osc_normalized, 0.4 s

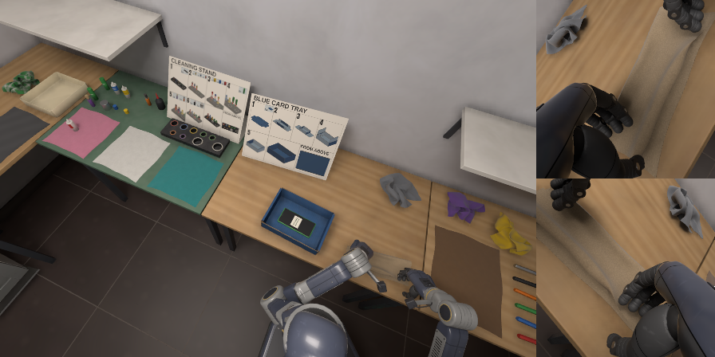R 377 -128 36, -7 -2 -100, 95 32 -7, 36, tips 15 21 124, 21 72 125, 4 72 125, -12 73 121, -27 75 109. L 396 58 36, -7 4 -100, -87 48 8, 36, tips 15 -21 124, 21 -72 125, 4 -73 125, -13 -74 122, -28 -75 109. Base. Camera 61 334 1004, 48 15 -86, 37 -93 5

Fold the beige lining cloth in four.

[0.197, -0.034, 0.040, 0.017, -0.039, 0.003, 0.15, -0.001, -0.011, 0.000, 0.000, 0.012, 0.000, 0.000, 0.018, 0.000, 0.000, 0.018, 0.000, 0.000, 0.006, 0.000, 0.166, -0.007, 0.033, -0.040, -0.032, -0.416, 0.11, 0.000, 0.008, 0.000, 0.000, -0.008, 0.000, 0.000, -0.008, 0.000, 0.000, -0.013, 0.000, 0.000, -0.012, 0.000, 0.000, 0.000, 0.000]
